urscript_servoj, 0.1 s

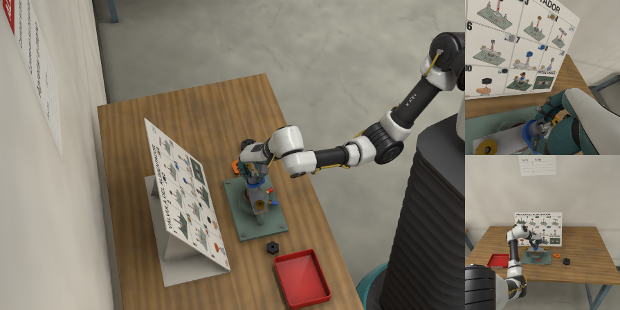R joints 23 7 89 -25 -90 53, 512 -366 145, 0 -1 -100, 50 -86 1, 21, tips 15 29 124, 23 65 125, 6 64 125, -10 40 65, -21 39 59. Torso joints 447. Base. Camera 1062 681 1562, -28 -61 -74, -88 48 -5
servoj([0.3987, 0.1229, 1.5459, -0.4327, -1.5764, 0.9306])
rq_move(200)
set_thumb([0.015, 0.029, 0.124])
set_index([0.023, 0.065, 0.125])
set_middle([0.006, 0.064, 0.125])
set_ring([-0.010, 0.040, 0.065])
set_little([-0.021, 0.039, 0.059])
set_torso([0.447])
set_base([0.000, 0.000, 0.0000])

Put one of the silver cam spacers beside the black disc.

servoj([0.4107, 0.1259, 1.5666, -0.4308, -1.6037, 0.9163])
rq_move(245)
set_thumb([0.017, 0.049, 0.117])
set_index([0.022, 0.057, 0.122])
set_middle([0.006, 0.056, 0.121])
set_ring([-0.010, 0.040, 0.062])
set_little([-0.020, 0.039, 0.056])
